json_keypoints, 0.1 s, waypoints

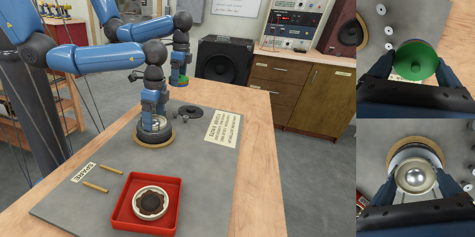R 493 -126 930, 0 0 -100, 16 99 0, 85. L 531 106 998, 0 0 -100, 16 99 0, 85. Base. Camera 655 -673 1287, -12 84 -52, 98 18 7
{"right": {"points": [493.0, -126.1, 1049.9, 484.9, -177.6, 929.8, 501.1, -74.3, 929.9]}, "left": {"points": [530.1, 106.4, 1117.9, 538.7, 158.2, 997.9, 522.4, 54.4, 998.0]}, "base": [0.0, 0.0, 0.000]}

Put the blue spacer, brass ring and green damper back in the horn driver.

{"right": {"points": [493.0, -125.7, 1048.9, 484.8, -182.4, 929.0, 501.7, -69.7, 928.8]}, "left": {"points": [529.7, 106.5, 1119.0, 538.3, 153.2, 998.9, 522.4, 59.4, 999.1]}, "base": [0.7, -0.8, 0.000]}
